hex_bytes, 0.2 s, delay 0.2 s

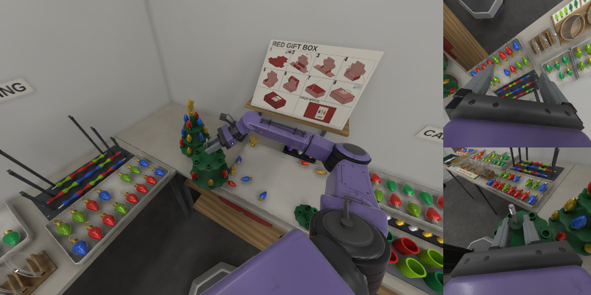R -60 469 451, -84 50 -21, -24 0 97, 27. L -553 285 107, 0 100 0, -96 0 -27, 94. Base. Head -28 46. Camera 709, 0 72 69, 100 0 0

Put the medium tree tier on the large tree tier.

7C4805822800800800C58800800800800800800000800800800800800
